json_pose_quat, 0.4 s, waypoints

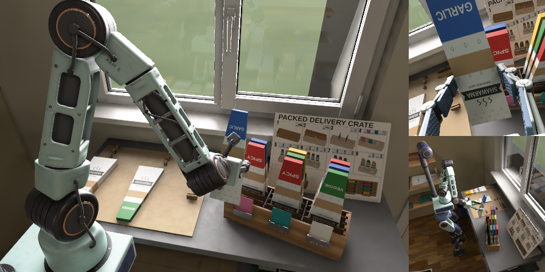R 360 -307 295, 86 -8 -51, -12 -99 -5, 75. Base. Camera -342 -384 846, 82 18 -55, 21 -98 -1
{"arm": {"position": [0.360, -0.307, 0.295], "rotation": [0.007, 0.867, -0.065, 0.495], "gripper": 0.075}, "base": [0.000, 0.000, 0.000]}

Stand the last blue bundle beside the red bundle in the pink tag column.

{"arm": {"position": [0.387, -0.357, 0.294], "rotation": [0.077, 0.791, -0.107, 0.598], "gripper": 0.071}}
